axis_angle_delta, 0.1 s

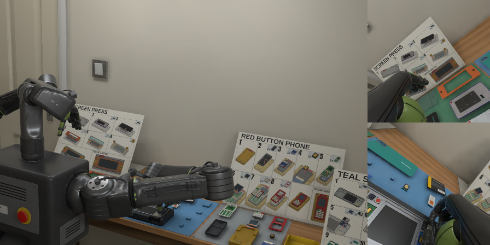R 443 -221 23, 9 2 -100, 99 -6 9, 4, tips 17 33 107, 18 59 108, 7 44 67, -10 41 59, -22 41 53. L 472 235 246, 0 0 -100, -100 0 0, 96, tips 15 12 123, 21 -106 124, 4 -106 125, -13 -107 122, -28 -104 102. Base. Camera -855 -837 726, 89 39 -25, 41 -91 6

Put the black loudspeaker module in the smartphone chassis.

right position: 0.0 0.0 -0.1; gripper: 0.1; thumb: 0.0 0.3 -0.1; index: 0.0 -0.3 -0.1; middle: 0.0 0.0 0.0; ring: 0.0 0.0 0.0; little: 0.0 0.0 0.0
left position: 0.0 0.0 0.0
base: 0.0 0.0 0.0
